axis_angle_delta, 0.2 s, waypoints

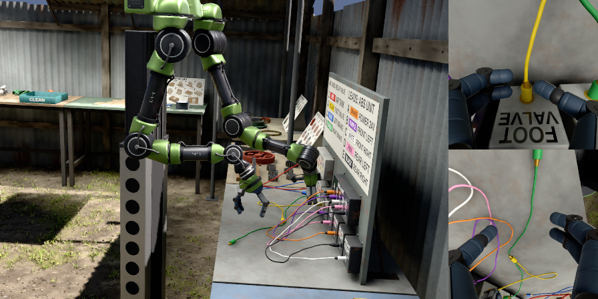R 380 -145 110, 4 16 -99, -98 21 0, 70, tips 0 -44 144, 12 43 145, -12 43 145. L 591 165 65, 17 2 -99, -6 100 1, 25, tips 0 21 130, 12 -20 131, -12 -20 131. Base. Camera 680 -1820 766, -23 94 -24, 97 25 5

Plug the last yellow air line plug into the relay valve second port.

right position: -0.1 0.0 0.0; rotation: -0.49 -0.87 0.02 0.1; gripper: 7.0; thumb: 0.0 0.1 0.0; index: 0.0 0.0 0.0; middle: 0.0 0.0 0.0
left position: -3.5 -2.3 1.0; rotation: 0.00 0.00 -1.00 21.5; gripper: 2.5; thumb: 0.0 0.0 0.0; index: 0.0 0.0 0.0; middle: 0.0 -0.1 0.0
base: 0.0 0.0 0.0
